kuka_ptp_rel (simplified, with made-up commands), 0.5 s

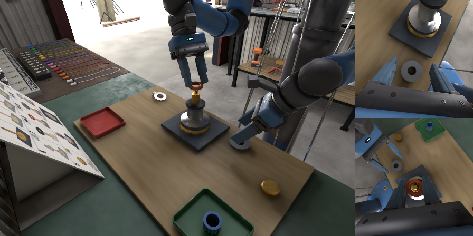R joints -1 7 109 33 -100 121, 504 -90 186, 20 54 -82, 94 -34 0, 38. L joints -8 -2 98 31 -80 117, 465 50 71, 20 -54 -82, -94 -34 0, 76. Torso joints 806. Base. Camera 886 257 441, -53 -60 -60, -73 68 -3

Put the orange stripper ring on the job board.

R: PTP_REL {A1 10.03, A2 -3.57, A3 -0.70, A4 2.09, A5 -1.63, A6 -10.17}
R: GRIP(29.3)
L: PTP_REL {A1 -5.38, A2 3.33, A3 7.95, A4 -2.21, A5 -7.16, A6 10.23}
L: GRIP(76.4)
